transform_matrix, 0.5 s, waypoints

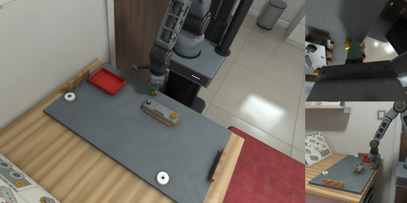R 377 -5 51, 1 0 -100, -85 -53 -1, 0. Camera 948 244 726, -57 -25 -78, -52 84 12
matrix: 0.526 -0.851 0.006 0.377 -0.851 -0.526 0.001 -0.005 0.002 -0.006 -1.000 0.051; gripper: 0.000

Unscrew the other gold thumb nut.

matrix: 0.526 -0.851 0.007 0.391 -0.851 -0.526 0.001 0.004 0.002 -0.007 -1.000 0.053
